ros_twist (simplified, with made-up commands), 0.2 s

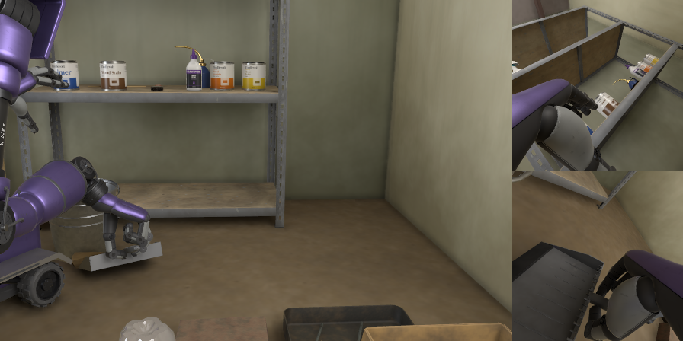R 493 -386 98, -10 -12 -99, 84 -54 -2, 3, tips 30 61 195, 31 102 196, 11 79 109, -18 75 98, -39 73 89. L 636 93 560, 86 13 -50, -51 27 -82, 168, tips 26 19 216, 37 -183 218, 7 -183 219, -22 -184 213, -49 -181 180. Camera -682 -1417 774, 87 42 -24, 44 -90 1

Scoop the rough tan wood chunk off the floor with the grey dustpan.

right_twist: {linear: {x: -0.211, y: -0.161, z: 0.018}, angular: {x: -0.06, y: 0.06, z: 0.10}}
right_gripper: {position: 0.000}
right_thumb: {thumb_x: 0.000, thumb_y: 0.000, thumb_z: 0.000}
right_index: {index_x: 0.000, index_y: 0.000, index_z: 0.000}
right_middle: {middle_x: 0.000, middle_y: 0.000, middle_z: 0.000}
right_ring: {ring_x: 0.000, ring_y: 0.000, ring_z: 0.000}
right_little: {little_x: 0.000, little_y: 0.000, little_z: 0.000}
left_twist: {linear: {x: 0.000, y: 0.000, z: 0.000}, angular: {x: 0.00, y: 0.00, z: 0.00}}
left_gripper: {position: 0.168}
left_thumb: {thumb_x: 0.000, thumb_y: 0.000, thumb_z: 0.000}
left_index: {index_x: 0.000, index_y: 0.000, index_z: 0.000}
left_middle: {middle_x: 0.000, middle_y: 0.000, middle_z: 0.000}
left_ring: {ring_x: 0.000, ring_y: 0.000, ring_z: 0.000}
left_little: {little_x: 0.000, little_y: 0.000, little_z: 0.000}
